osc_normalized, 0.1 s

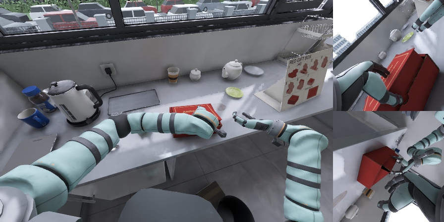R 504 -275 982, 93 25 -28, -24 97 5, 32, tips 12 17 105, 18 62 105, 3 62 105. L 475 -92 953, 24 -2 -97, -97 9 -24, 60, tips 13 -5 105, 17 -77 105, 3 -77 105. Base. Head 8 42. Camera 132 10 1382, 66 10 -75, 14 -99 -2

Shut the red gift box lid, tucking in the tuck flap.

[0.000, 0.000, 0.000, 0.000, 0.000, 0.000, 0.21, 0.000, 0.000, 0.000, 0.000, 0.000, 0.000, 0.000, 0.000, 0.000, -0.012, -0.003, -0.011, 0.011, 0.100, 0.004, -0.27, 0.000, -0.014, -0.001, 0.001, 0.014, 0.001, 0.000, 0.012, -0.001, 0.000, 0.000, 0.000, 0.000, 0.000]
